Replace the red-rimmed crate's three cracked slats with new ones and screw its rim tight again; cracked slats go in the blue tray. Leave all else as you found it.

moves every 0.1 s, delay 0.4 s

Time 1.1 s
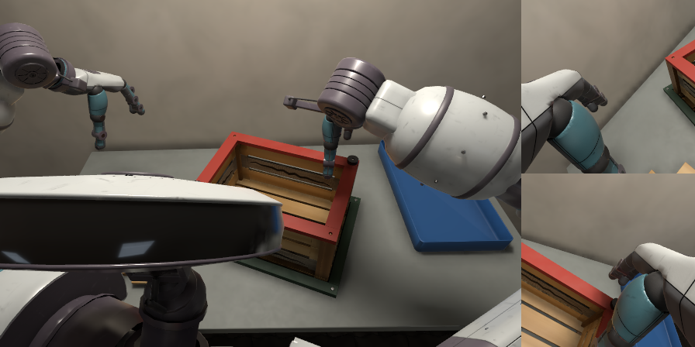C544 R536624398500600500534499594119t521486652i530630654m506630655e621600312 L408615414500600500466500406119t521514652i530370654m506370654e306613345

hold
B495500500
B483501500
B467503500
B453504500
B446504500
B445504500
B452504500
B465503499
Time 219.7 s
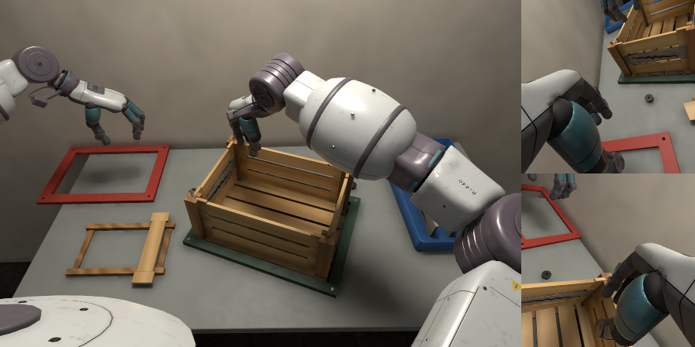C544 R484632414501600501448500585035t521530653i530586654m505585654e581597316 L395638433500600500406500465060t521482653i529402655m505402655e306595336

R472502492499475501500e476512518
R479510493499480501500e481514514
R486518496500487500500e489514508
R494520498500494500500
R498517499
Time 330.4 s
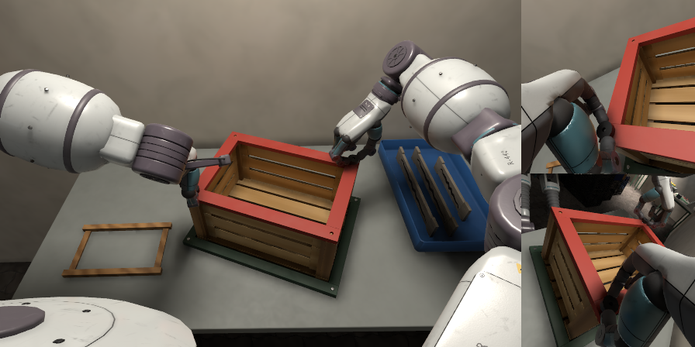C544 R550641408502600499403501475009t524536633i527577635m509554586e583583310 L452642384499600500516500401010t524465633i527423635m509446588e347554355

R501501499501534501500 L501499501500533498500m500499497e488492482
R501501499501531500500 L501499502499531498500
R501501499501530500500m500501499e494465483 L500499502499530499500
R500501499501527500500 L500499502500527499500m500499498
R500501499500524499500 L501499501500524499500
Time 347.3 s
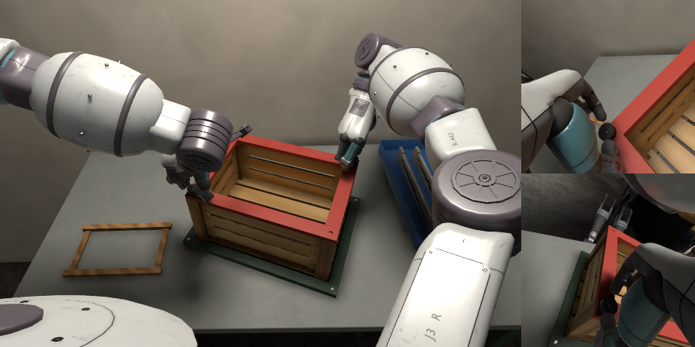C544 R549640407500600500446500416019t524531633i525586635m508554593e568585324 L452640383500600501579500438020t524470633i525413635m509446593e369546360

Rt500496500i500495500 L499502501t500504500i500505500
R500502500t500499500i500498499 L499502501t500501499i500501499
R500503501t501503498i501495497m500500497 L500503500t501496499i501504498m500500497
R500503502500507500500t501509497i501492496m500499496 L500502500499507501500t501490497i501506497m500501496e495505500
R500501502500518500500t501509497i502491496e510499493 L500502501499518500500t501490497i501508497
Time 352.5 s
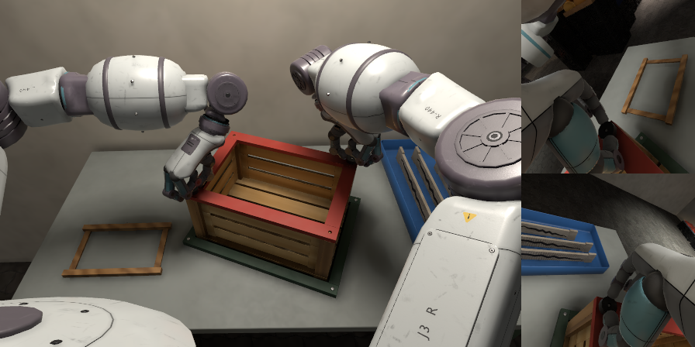C544 R549641407500600501580500440010t520536633i527578635m509555578e563563319 L453641383500600499567501574013t528465633i526421636m509444579e370578376

R501478499500497500500t503489502i498513500m500498509 L499478500500497500500t497510502i499488499m500500507
R502472496500492500500t502492503i498510501m500498509e502483489 L496471499501493500500t498507503i499491501m500500507
R506472492500484500500t501497501i499505501m499500507e510478480 L491472498500484500500t498502501m500500507
R510476488500475500500m499501505e520478472 L485476497500474500500t499500500m500501506
R512478486500468500500e529480464 L481479496500467500500m500501505
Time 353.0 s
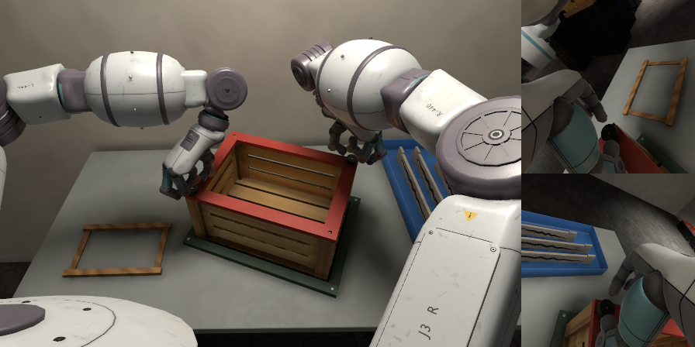C544 R550638407500600500580500440020t522529633i527584635m509555580e563562318 L453639383500600499567501574021t527471633i525415636m509444580e370577375

R513479484500465500500m500501502e538491460 L480479496500465500500
R513478484500465500500e543501459 L480479496499465500500
R513481485500467501500e544510461 L481481496499467500500
R510485489501475501500e535513471 L486485497499475500500m500500501
R507491493501484500500e523511481 L491491498499484500500
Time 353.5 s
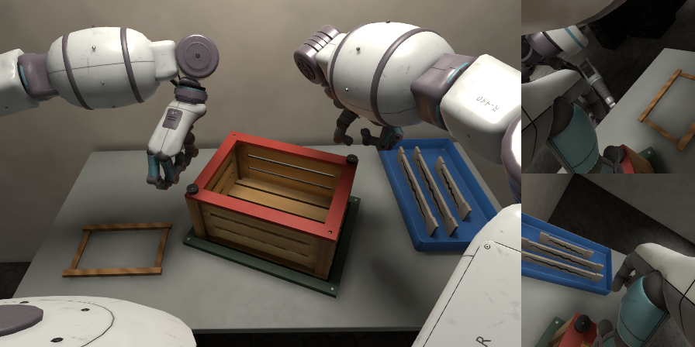C544 R553626402500600500596500471031t524522635i525594636m508554592e570552307 L448626382500600500538500593031t524478635i524406637m509445591e360571370

R503497498500493500500 L496496500500492500500
hold
hold
R500500500500500500500
hold
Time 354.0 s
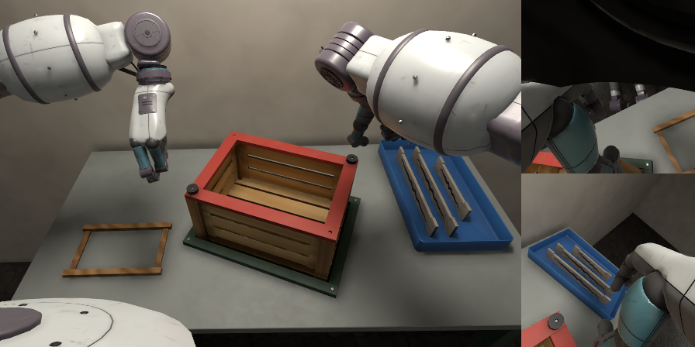C544 R559616395501600501598499522031t524522635i525594636m508555593e588555289 L439617380500600499487501599031t524478635i524406637m509445593e343570361

hold
R501500500
R501501500 L501500500
hold
hold
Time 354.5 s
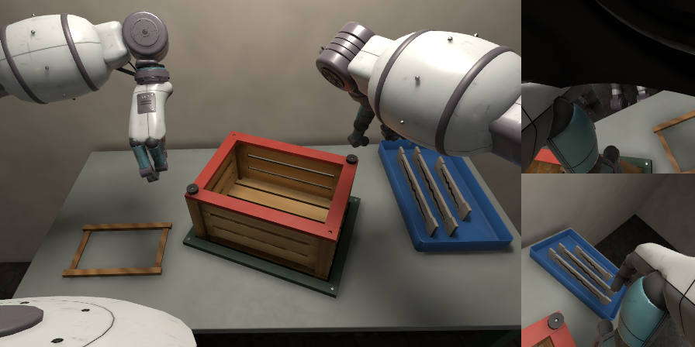C544 R559616395500600500597500522031t524522635i525594636m508555593e588556288 L439617380500600500486500599031t524478635i524406637m509445593e342570361

hold
hold
hold
hold
hold
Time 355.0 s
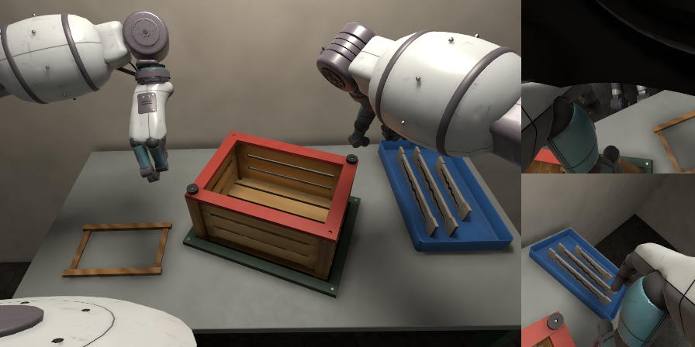C544 R559616395500600500597500522031t524522635i525594636m508555593e589556288 L439617380500600500486500599031t524478635i524406637m509445593e342570361

hold
hold
hold
hold
hold
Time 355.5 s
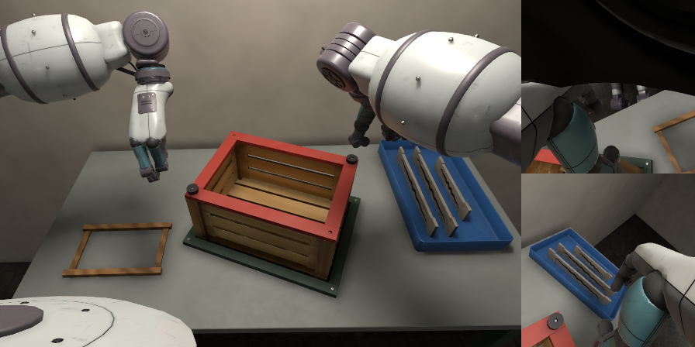C544 R559616395500600500597500522031t524522635i525594636m508555593e589556288 L439617380500600500486500599031t524478635i524406637m509445593e342570361

done
